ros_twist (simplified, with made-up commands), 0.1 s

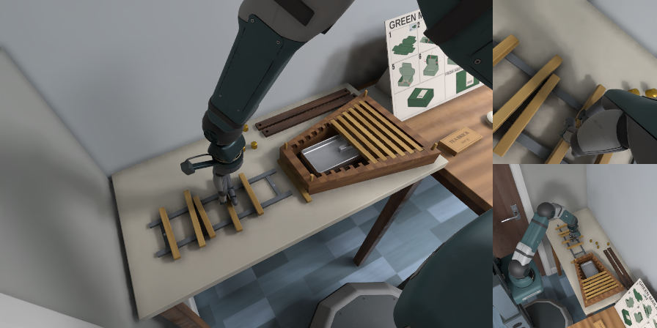R 482 265 21, -55 14 -82, 81 -13 -56, 0, tips 34 61 108, 20 42 64, 5 41 113. Base. Camera 142 357 594, 58 -25 -78, -49 -87 -9

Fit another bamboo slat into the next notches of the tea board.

twist: {linear: {x: 0.001, y: -0.002, z: -0.016}, angular: {x: 0.00, y: 0.00, z: 0.00}}
gripper: {position: 0.000}
thumb: {thumb_x: 0.000, thumb_y: 0.000, thumb_z: 0.000}
index: {index_x: 0.000, index_y: 0.000, index_z: 0.000}
middle: {middle_x: 0.000, middle_y: 0.000, middle_z: 0.000}
cmd_vel: {linear: {x: 0.000, y: 0.000}, angular: {z: 0.00}}
